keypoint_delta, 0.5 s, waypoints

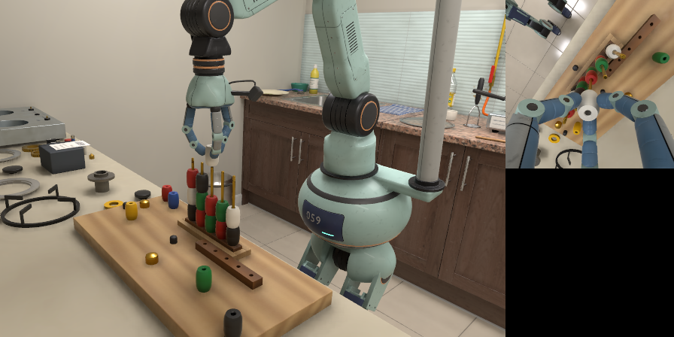R -75 216 772, 3 100 4, -64 5 -76, 22, tips 0 -20 146, 15 9 146, -16 10 146. Base. Camera 450, 1 31 95, 100 -4 0

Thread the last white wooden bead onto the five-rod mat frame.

R501538501491501488510500510t500509496i488493494m511492494
